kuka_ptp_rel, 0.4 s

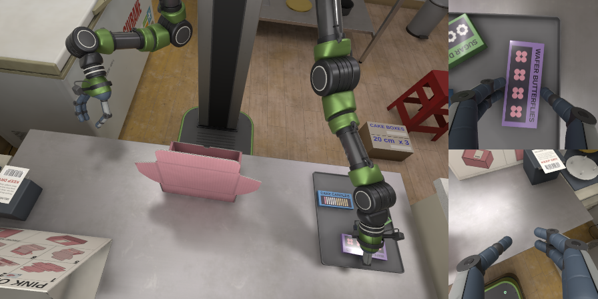R joints 41 -12 124 46 -94 64, 438 -402 914, 52 -26 -81, -33 -94 8, 36, tips 0 -27 145, 12 26 147, -12 26 147. L joints 21 42 34 5 -33 144, 720 506 804, 2 33 -95, 100 -8 0, 57, tips 0 36 146, 12 -36 147, -12 -40 146. Torso joints 644. Base. Camera 923 21 1624, -52 2 -85, -9 99 8

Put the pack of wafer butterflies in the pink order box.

R: PTP_REL {A1 0.08, A2 -0.03, A3 0.04, A4 0.05, A5 -0.05, A6 -0.05}
L: PTP_REL {A1 -0.01, A2 -1.43, A3 4.30, A4 -0.39, A5 -2.83, A6 0.48}
L: GRIP(36.7)
L: SET_thumb({thumb_x 0.0, thumb_y -10.9, thumb_z -2.0})
L: SET_index({index_x 0.0, index_y 8.3, index_z -1.0})
L: SET_middle({middle_x 0.0, middle_y 8.1, middle_z -0.8})
